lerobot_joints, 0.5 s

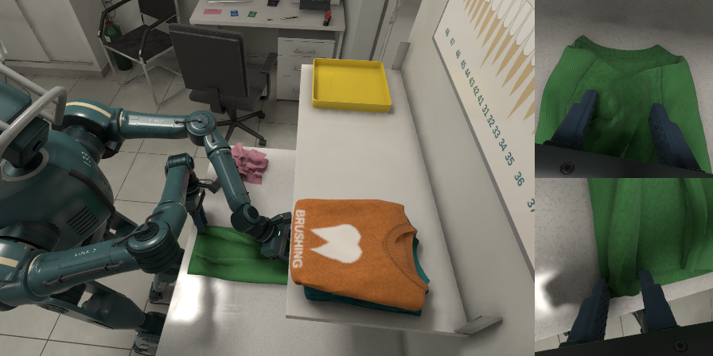R joints 98 -11 -105 92 -90 97 -84, 361 60 946, 21 -36 -91, 4 -92 38, 30. L joints 87 9 -105 72 -139 52 -103, 664 -16 945, 75 -12 -64, -18 -98 -2, 52. Torso joints 407. Base. Camera 593 -430 1813, -4 62 -78, 100 6 0
{"right_j1.pos": 98.2, "right_j2.pos": -10.9, "right_j3.pos": -105.4, "right_j4.pos": 91.7, "right_j5.pos": -90.5, "right_j6.pos": 96.5, "right_j7.pos": -83.8, "right_grip.pos": 28, "left_j1.pos": 87.0, "left_j2.pos": 8.9, "left_j3.pos": -105.4, "left_j4.pos": 71.9, "left_j5.pos": -139.1, "left_j6.pos": 52.4, "left_j7.pos": -102.7, "left_grip.pos": 47, "t1.pos": 407.5, "forward.pos": 0.0, "left.pos": 0.0, "turn_left.pos": 0.0}

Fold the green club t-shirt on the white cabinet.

{"right_j1.pos": 98.5, "right_j2.pos": -8.9, "right_j3.pos": -105.6, "right_j4.pos": 94.3, "right_j5.pos": -90.7, "right_j6.pos": 96.3, "right_j7.pos": -83.2, "right_grip.pos": 28, "left_j1.pos": 87.2, "left_j2.pos": 13.1, "left_j3.pos": -103.7, "left_j4.pos": 75.3, "left_j5.pos": -136.8, "left_j6.pos": 51.1, "left_j7.pos": -101.9, "left_grip.pos": 67, "t1.pos": 407.5, "forward.pos": 0.2, "left.pos": 0.0, "turn_left.pos": 0.0}
